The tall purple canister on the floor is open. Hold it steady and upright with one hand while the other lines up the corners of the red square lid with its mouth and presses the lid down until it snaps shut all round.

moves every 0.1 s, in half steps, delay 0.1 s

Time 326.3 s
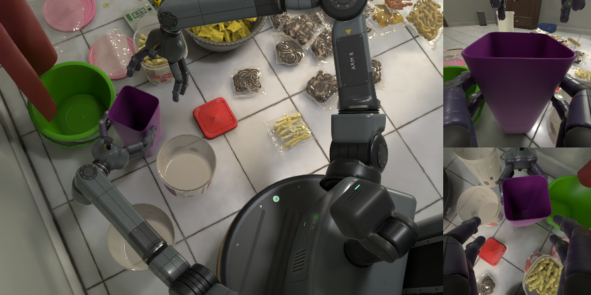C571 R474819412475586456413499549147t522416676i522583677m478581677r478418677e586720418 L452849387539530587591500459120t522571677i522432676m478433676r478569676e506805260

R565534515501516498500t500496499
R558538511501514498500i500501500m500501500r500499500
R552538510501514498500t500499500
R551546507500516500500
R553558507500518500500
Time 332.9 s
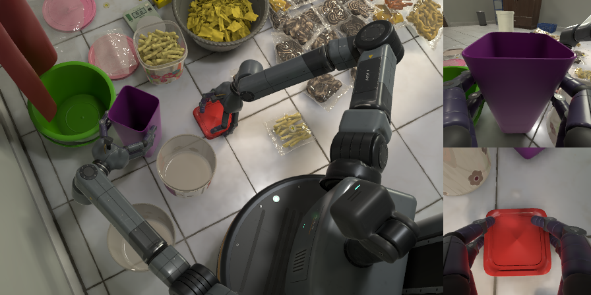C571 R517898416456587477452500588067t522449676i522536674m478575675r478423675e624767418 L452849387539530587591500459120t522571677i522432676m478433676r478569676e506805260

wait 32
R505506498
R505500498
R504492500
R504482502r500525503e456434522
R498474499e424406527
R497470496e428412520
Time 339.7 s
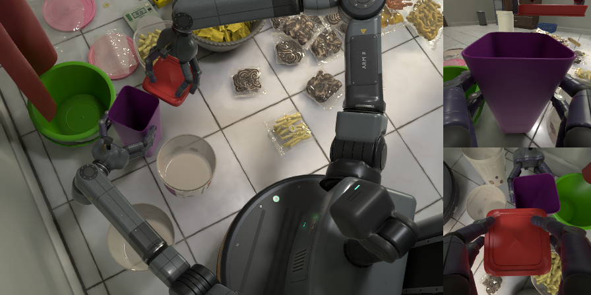C571 R479816411477587456412500548067t522449676i522535674m478575675r478424675e594721420 L452849387539530587591500459120t522571677i522432676m478433676r478569676e506806260

R436500492502490501500
R437498490501492503500
R449500493499494502500
R466500495499496502500
R483500498
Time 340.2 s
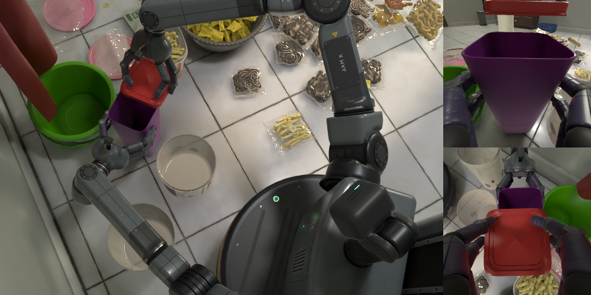C571 R463816408481587454408501539067t522449676i522535674m478575675r478424675e574720416 L452849387539530587591500459120t522571677i522432676m478433676r478569676e506806260

hold
hold
hold
hold
R493500485t500501500i500498500m500474503r500527503
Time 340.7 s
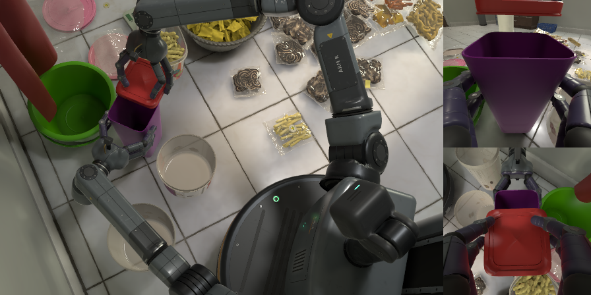C571 R461816408481587454408500539067t522449676i522535674m478575675r478424675e572720415 L452849387539530587591500459120t522571677i522432676m478433676r478569676e506806260

R483502468501500498500t500509499i500488497m500462501r500538502
R476502453503500495500t500512499i500483496m500456500r500544501
R471504445503500495500t500511499r500545501
R469508444504502493500i500493498m500456500e461496483
R472514451504502493500t500502500i500498500e464504487
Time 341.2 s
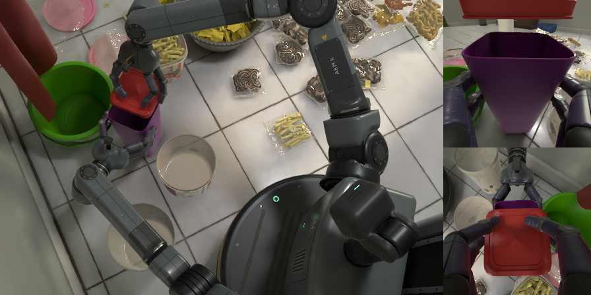C571 R456816399483588455408502539042t522460675i522521671m478575675r478425675e566718412 L452849387539530587591500459120t522571677i522432676m478433676r478569676e506806260

R481518464502500496500
R490524481501500498500i500501501
R498524492499502497500m500455500
R501518498
R510508503500500500500
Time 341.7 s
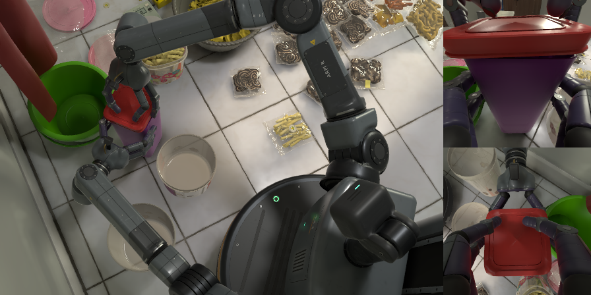C571 R452822390487589457408506540038t522462675i522520671m478575675r478425675e559720410 L452849387539530587591500459120t522571677i522432676m478433676r478569676e506805260

R517504507i500499500
R513504505500500504500
R505510503498500508500
R499514502497500510500
R497516501497500510500
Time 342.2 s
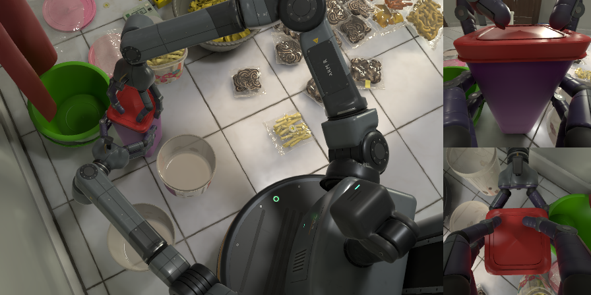C571 R454824391484588456408504540038t522462675i522519671m478575675r478425675e562721412 L452849388539530587591500459120t522571677i522432676m478433676r478569676e506805260

R499512502
R500504500499500502500i500501500
hold
hold
R499508502
R499516502
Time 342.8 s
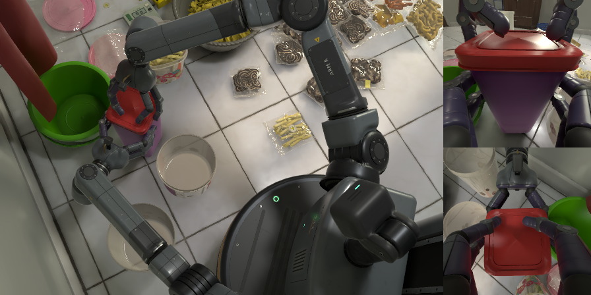C571 R453827391480587454408500540038t522462675i522520671m478575675r478425675e564723413 L452849388539530587591500459120t522571677i522431676m478433676r478569676e506805260

R501520503m500456500
R502524501
R502526501
R504526502
R504526502
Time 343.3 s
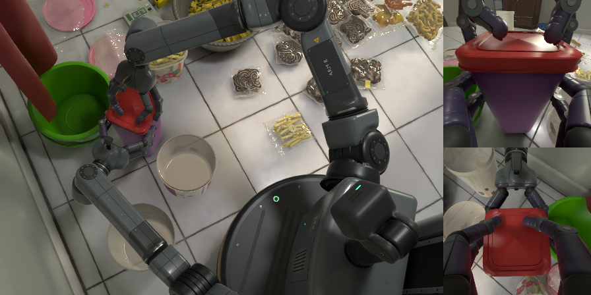C571 R453827391480587455408500540038t522462675i522520671m478573675r478423675e563723413 L452849388539530587591500459120t522570677i522431676m478432676r478569676e506805261

R504524502
R504514502
R504506502
R504506502
hold
hold
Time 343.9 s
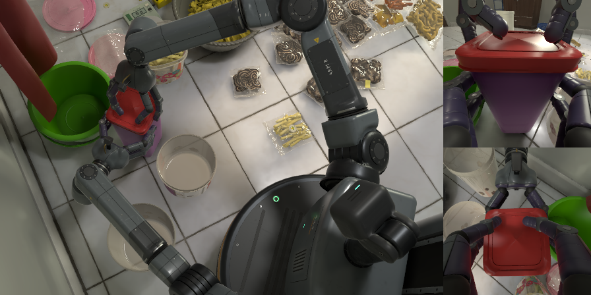C571 R453827391480587455408500540038t522462675i522520671m478573675r478423675e563723413 L452849388539530587591500459120t522570677i522431676m478432676r478569677e506805260

R502504501
R502500501
R502498501
R502496501
hold
R501496503
hold
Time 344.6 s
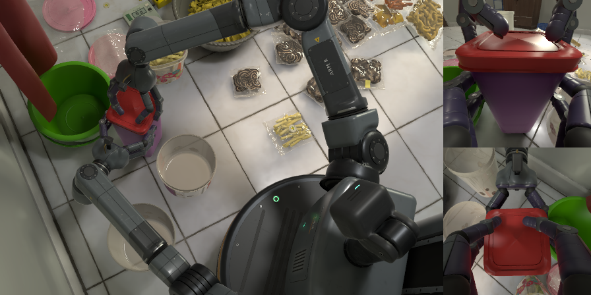C571 R453827391480587454408500540038t522462675i522520671m478574675r478424675e564723413 L452849388539530587591500459120t522570677i522431676m478432676r478569676e506805260

hold
R500498500
R500500500t500499500r500545501
Rt500488503i500515506m500469504r500532504
Rt500468503i500541508m500493504r500509504
R501500503t500460501i500561504m500510501r500493501
Rt500469498i500549498m500512499r500491500
Rt500483498i500529496m500512498r500490499
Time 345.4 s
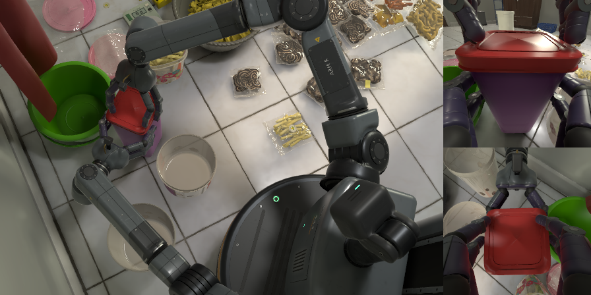C571 R453827391480587454408500540105t522432679i522557680m478576677r478422677e564723413 L452849387539530587591500459120t522570677i522431676m478432676r478569677e506805260

Rt500492498m500505499r500495499
Rt500495499i500504499m500501500r500499500
Rm500499500r500502500
Rt500501500r500501500
Rt500501500
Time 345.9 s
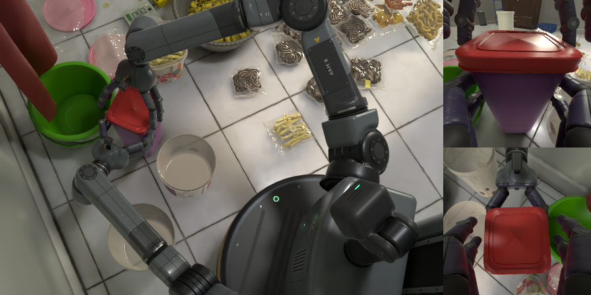C571 R453827391481587454408500540151t522413676i522585676m478586676r478414676e564723413 L452849387539530587591500459120t522570677i522431676m478432676r478569676e506805260

Rt500501500
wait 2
R501486503 Lt500496500i500510501m500509501r500488501
R502472505 Lt501500500i500500501m500500501r500500501
R504458509 Lt500501500i500498500m500498500r500501500
R507450513e518482501 Lt500503500i500497500m500497500r500502500
R509444521e522480501 Lt500504500i500497500m500497500r500503500
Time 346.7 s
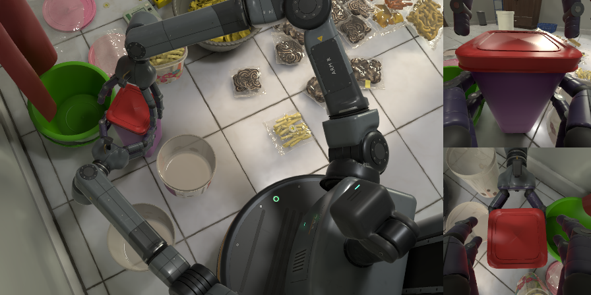C571 R454822392480587454408500540151t522414676i522586676m478586676r478415676e566721414 L452849387539530587591500459124t523572677i522429677m478431677r478571677e506805260

R511446529e523486504 Lt500507500i500493500m500492500r500508500
R517450536e527492505 Lt500507501i500488500m500487500r500513500
R518456542e524496506 Lt500508500
R519460545e522498505 Lt500506499m500494499
R520464547
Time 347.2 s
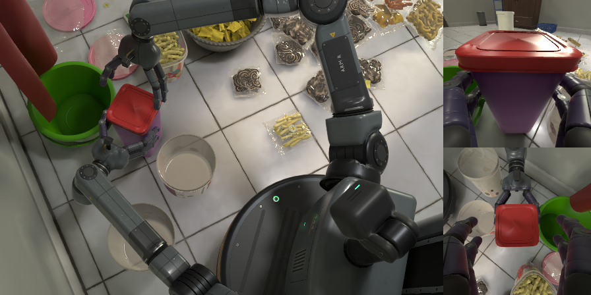C571 R458808401480587455408500540151t522414676i522586676m478586676r478414676e573718415 L452849387539530587591500459146t522582677i522417676m478417677r478584676e506805260

R520470547
R518472542 Lm500499500
R514478533
R510484524 L499498497t500499500
R505492512 L493494485
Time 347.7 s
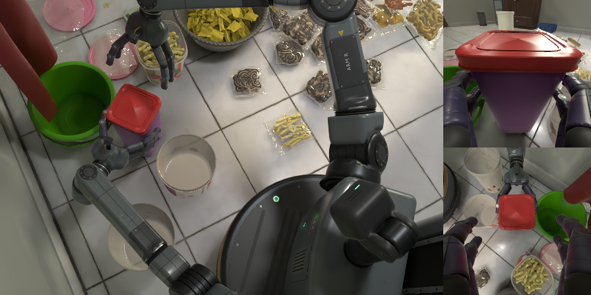C571 R463799413480587454408500540151t522414676i522586676m478586676r478414676e578719416 L452849387539530587591500459151t522585676i522416676m478415676r478585676e506805260

L485490469
L479484454
L474478443
L473474437
L473470437
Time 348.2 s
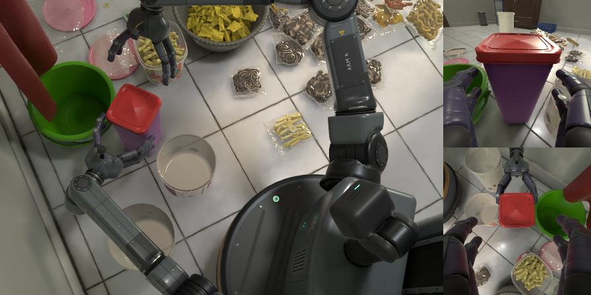C571 R463798414481587454408500540151t522414676i522586676m478586676r478414676e578719416 L447845378539531587591500459150t522584676i522416676m478415676r478585676e505809253

L473464444e486502458
L479462452
L483464464
L489474474
L494486485
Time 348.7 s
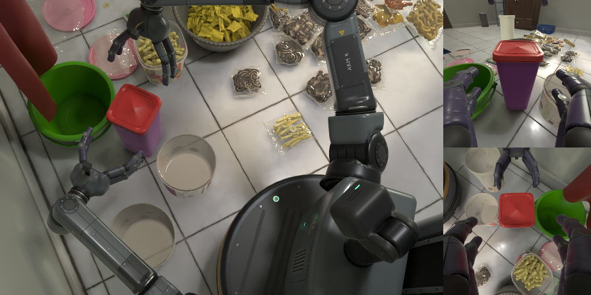C571 R463798414481587454408500540151t522414676i522586676m478586676r478414676e578718416 L441836364539531587591500459150t522584676i522416676m478415676r478585676e503811242

hold
hold
hold
hold
hold
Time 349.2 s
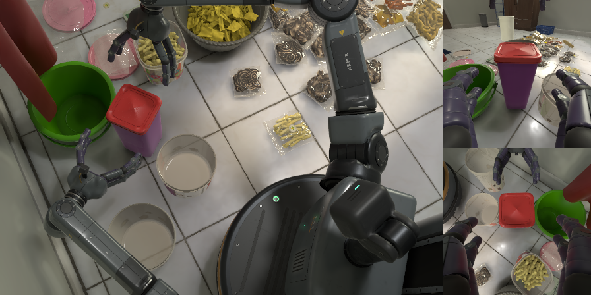C571 R463798414481587454408500540151t522414676i522586676m478586676r478414676e578718416 L440834362539530587591500459150t522584676i522416676m478415676r478585676e503811241

hold
hold
hold
hold
hold
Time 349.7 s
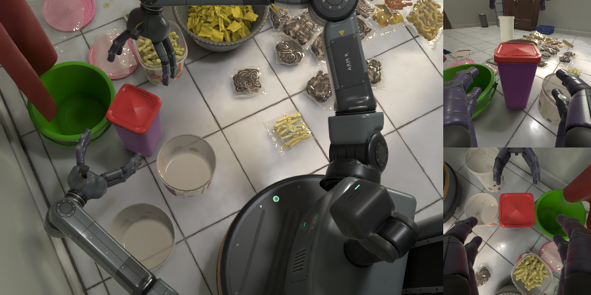C571 R463798414481587454408500540151t522414676i522586676m478586676r478414676e578718416 L440834362539530587591500459150t522584676i522416676m478415676r478585676e503811241

done
